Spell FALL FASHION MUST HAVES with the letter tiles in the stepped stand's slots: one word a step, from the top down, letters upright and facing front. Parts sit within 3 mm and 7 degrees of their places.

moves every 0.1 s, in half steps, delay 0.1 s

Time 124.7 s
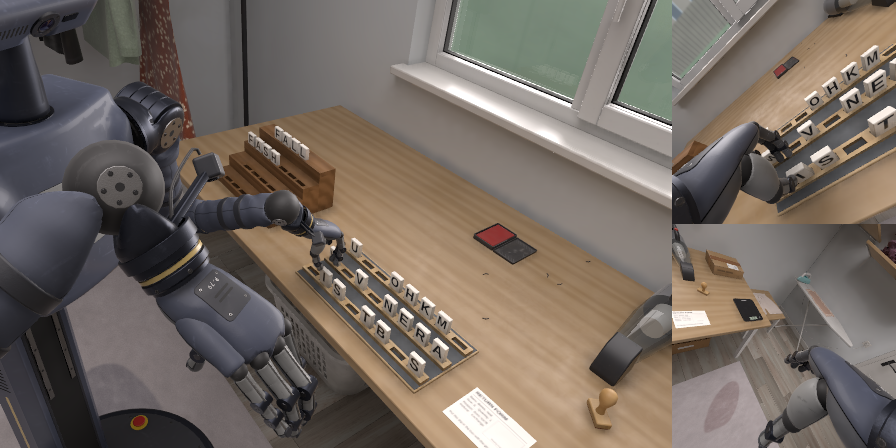C535 R484602329500600500593500463096t515488623i521606624m504606625r487607622l472604602e408589288 L507697492506600504420508440025t515473624i524433626m506433625r490460566l479461560e413678502

L500518503
L500534503502500499500
L498544501
L499544498t500497500i500503500m500503500
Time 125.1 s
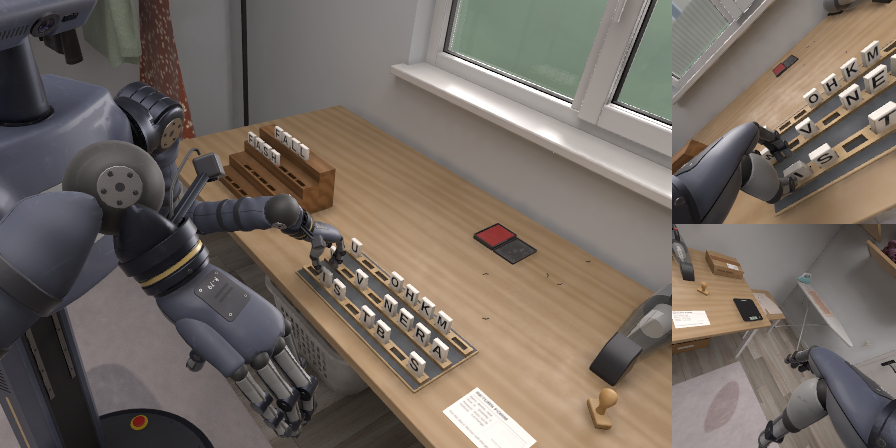C535 R484602329500600500593500463096t515488623i521606624m504606625r487607622l472604602e408589288 L507700492506600505420508440025t515473624i524433626m506433625r490460566l479461560e411678501

L500534500t500496499m500501499l500500499
L500524500t500497500m500502500l500499500
Lt500496499i499502499m500501500
L500506500t501492498i499504499m500504499r500500498l500499498
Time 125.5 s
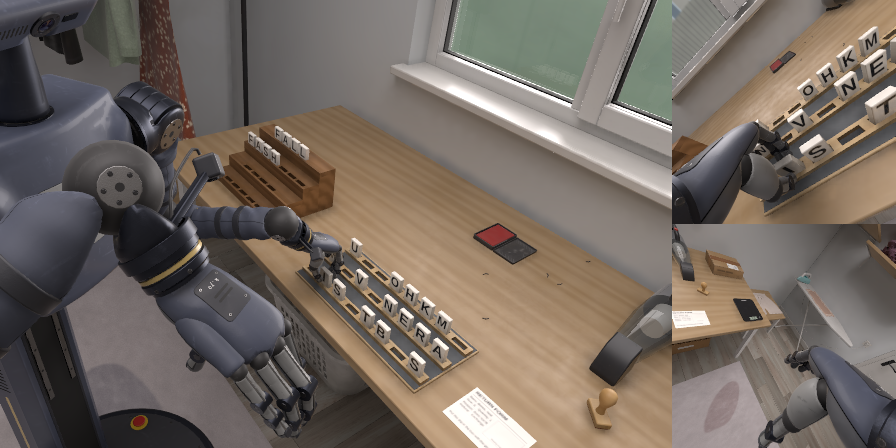C535 R484602329500600500593500463096t515488623i521606624m504606625r487607622l472604602e408589288 L507707492507600505420508440020t515470624i524436626m506434624r490460566l479461559e409678500

L500502500t500499500i500501500m500499500r500501500l500501500
Lt500498500i500502500m500501500r500500499l500500499
Lt499500501i500503500m500503501r500500501l500500501
hold
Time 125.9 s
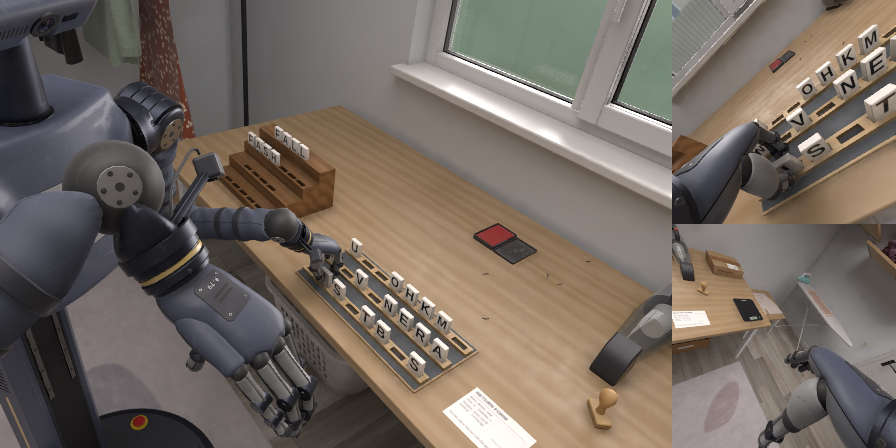C535 R484602329500600500593500463096t515488623i521606624m504606625r487607622l472604602e408589288 L507707492507600505420508440015t515467624i523438625m506436625r490460565l479461559e408678500

Lt500498501i500503501m500504501
Lt500497500m500505500
Lt500501500i500499500m500505500
Lt500498499i500503499m500502499
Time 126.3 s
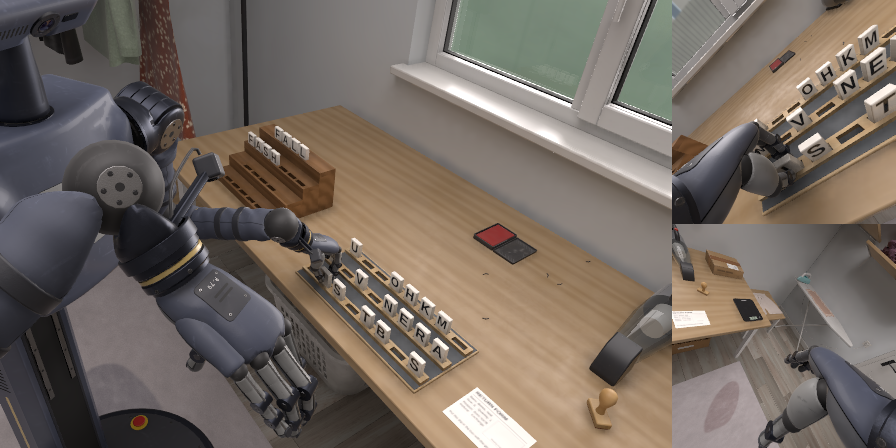C535 R484602329500600500593500463096t515488623i521606624m504606625r487607622l472604602e408589288 L507707492507600505420508440010t515466625i524441626m506440626r490460566l479461559e408678500

Lt501491497i500505498m500503498r500500499l500500499
Lt502485495i499508497m499504497r500500497l500500497
Lt502484495m499506497l501500497
L500500500r500500497
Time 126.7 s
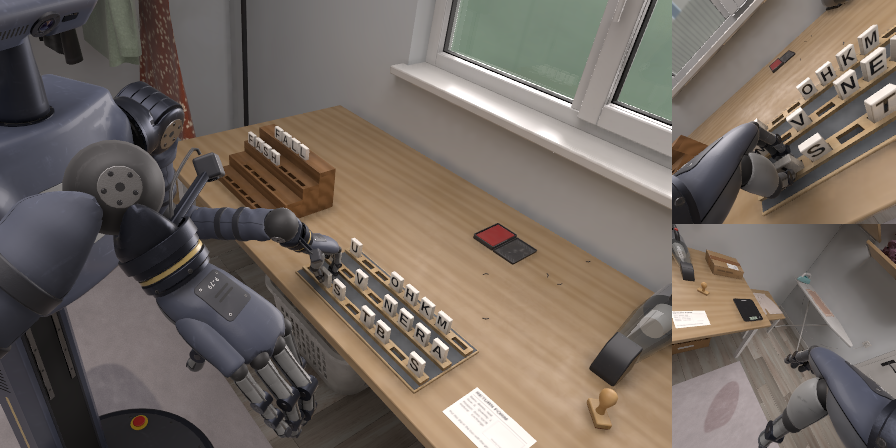C535 R484602329500600500593500463096t515488623i521606624m504606625r487607622l472604602e408589288 L507707492507600505420508440008t515465624i524443625m506442625r490460565l478461558e408678500

L500496500r500500497l501499498
L500490500t501486496l500500498
L500488500i499508498r500500497l500500498
L500484500r500500497l500500498e512498511
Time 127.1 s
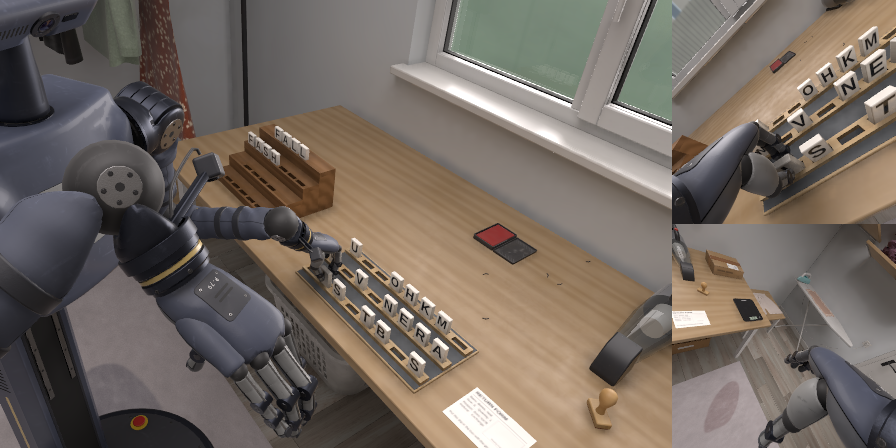C535 R484602329500600500593500463096t515488623i521606624m504606625r487607622l472604602e408589288 L507706492507600505420508440007t515464624i524442625m506442625r490460561l479460555e409678500

L500478500
L500464500t502486495r500499498l500499498
L500450500
L499438511
